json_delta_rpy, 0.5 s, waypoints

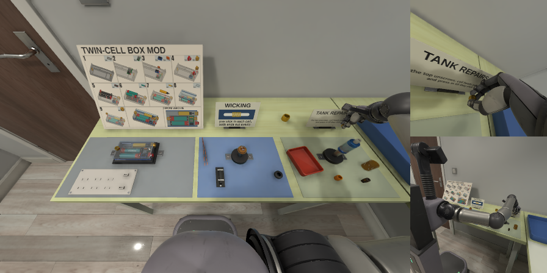R 475 -542 50, 3 -3 -100, 79 -61 4, 7, tips 13 28 104, 20 46 106, 5 47 105, -8 35 47. Base. Camera 123 -2 456, 58 1 -82, 1 -100 0

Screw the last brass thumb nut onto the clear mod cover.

{"arm": {"position": {"x": 0.7, "y": 69.2, "z": 16.6}, "rotation": {"roll": -0.2, "pitch": -0.5, "yaw": 43.4}, "grip": 0.00, "thumb": {"thumb_x": 0.6, "thumb_y": 10.1, "thumb_z": -3.0}, "index": {"index_x": -1.0, "index_y": -5.0, "index_z": -2.3}, "middle": {"middle_x": -0.3, "middle_y": -4.6, "middle_z": -2.3}, "ring": {"ring_x": 0.0, "ring_y": 0.2, "ring_z": -0.3}}}
